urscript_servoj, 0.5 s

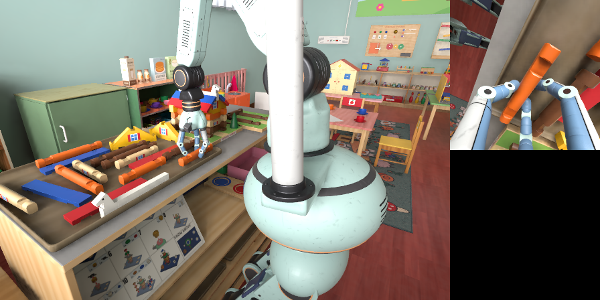R joints 5 25 135 0 16 -4, 304 -32 844, -6 -1 -100, 100 -1 -6, 31, tips 0 -19 148, 21 15 147, -21 15 147. Torso joints 281. Base. Camera -206 589 1197, 49 -78 -40, -84 -54 1
servoj([0.0865, 0.4313, 2.3561, -0.0036, 0.2839, -0.0694])
rq_move(200)
set_thumb([0.000, -0.019, 0.148])
set_index([0.021, 0.015, 0.147])
set_middle([-0.021, 0.015, 0.147])
set_torso([0.281])
set_base([0.000, 0.000, 0.0000])

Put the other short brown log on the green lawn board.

servoj([0.0872, 0.4353, 2.3533, -0.0056, 0.2827, -0.0674])
rq_move(157)
set_thumb([0.000, -0.034, 0.146])
set_index([0.031, 0.019, 0.146])
set_middle([-0.031, 0.019, 0.146])
set_base([0.000, 0.000, 0.0004])
